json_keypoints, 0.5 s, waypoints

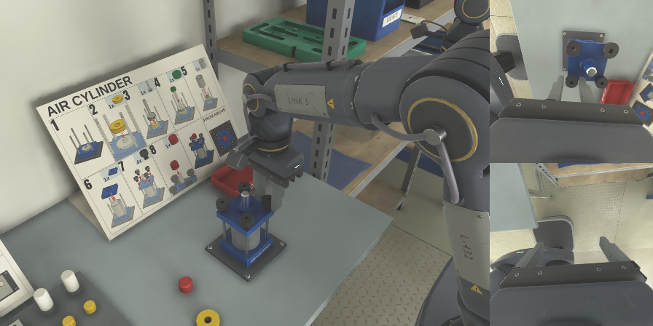R 329 -235 207, 0 0 -100, 0 -100 0, 110. L 470 164 139, 0 -1 -100, 100 -4 0, 30. Base. Camera 141 588 650, 53 -58 -62, -74 -67 -1
{"right": {"points": [329.1, -235.2, 326.6, 328.8, -170.2, 206.6, 328.8, -300.2, 206.6]}, "left": {"points": [470.3, 164.9, 258.9, 495.3, 163.1, 138.9, 445.7, 165.1, 138.8]}, "base": [0.0, 0.0, 0.000]}

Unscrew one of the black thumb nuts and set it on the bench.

{"left": {"points": [470.7, 164.0, 258.4, 478.9, 140.1, 138.5, 463.2, 187.2, 138.4]}, "base": [-0.1, 0.0, 0.000]}
